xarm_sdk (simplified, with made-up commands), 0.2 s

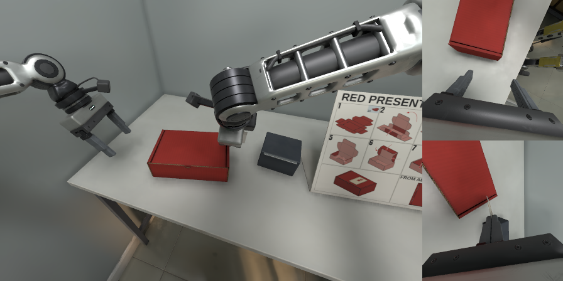R 463 -39 184, 60 -10 -80, 79 -13 60, 0. L 450 285 144, -1 -42 -91, -100 2 0, 84. Base. Head 3 43. Camera 123 4 466, 73 4 -69, 5 -100 0
right.set_servo_cartesian([463.1, -39.3, 184.4, 142.8, 0.1, 80.4])
right.set_gripper_position(1)
left.set_servo_cartesian([449.7, 284.7, 144.5, 179.8, -24.9, -91.2])
left.set_gripper_position(646)
base.move(0.0, 0.0, 0.0)
head.move(2.8, 43.4)

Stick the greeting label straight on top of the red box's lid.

right.set_servo_cartesian([463.6, 12.5, 178.6, 130.1, -0.2, 84.4])
left.set_servo_cartesian([449.5, 284.8, 144.8, 179.8, -24.9, -91.3])
base.move(0.1, 0.1, 0.0)
